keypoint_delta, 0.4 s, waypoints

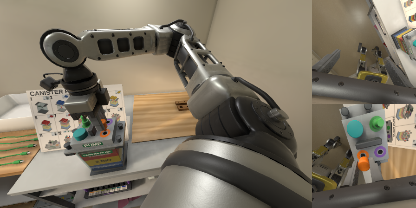R -170 246 220, 1 100 1, -17 0 99, 25. L -365 88 -42, 0 100 0, 59 0 81, 110. Base. Head -54 38. Camera 505, 0 61 79, 100 0 0

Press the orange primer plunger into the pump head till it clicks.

R498503497498501510501501490 L500500500 B500500500 E500500
